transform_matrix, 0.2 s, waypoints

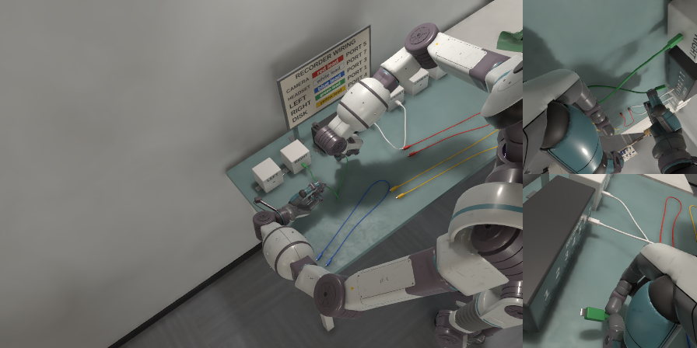R 597 -313 49, 25 -4 -97, -61 -78 -12, 0, tips 20 46 133, 28 63 135, 9 55 84. L 609 -94 130, -49 -77 41, 18 37 91, 11, tips 21 -36 153, 23 -80 155, 9 -54 93. Base. Camera 108 777 1560, 40 -47 -79, -88 -44 -19
right matrix: 0.751 -0.612 0.246 0.597 -0.622 -0.781 -0.045 -0.313 0.220 -0.120 -0.968 0.049; gripper: 0.000; thumb: 0.020 0.046 0.133; index: 0.028 0.063 0.135; middle: 0.009 0.055 0.084
left matrix: 0.854 0.182 -0.488 0.609 -0.519 0.375 -0.768 -0.094 0.043 0.909 0.415 0.130; gripper: 0.011; thumb: 0.021 -0.036 0.153; index: 0.023 -0.080 0.155; middle: 0.009 -0.054 0.093
base: 0.000 0.000 0.000

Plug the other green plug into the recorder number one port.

right matrix: 0.732 -0.641 0.230 0.600 -0.651 -0.758 -0.041 -0.316 0.200 -0.119 -0.972 0.045; thumb: 0.025 0.051 0.131; index: 0.029 0.058 0.132
left matrix: 0.854 0.182 -0.487 0.609 -0.518 0.375 -0.769 -0.094 0.043 0.909 0.414 0.130; middle: 0.009 -0.054 0.092
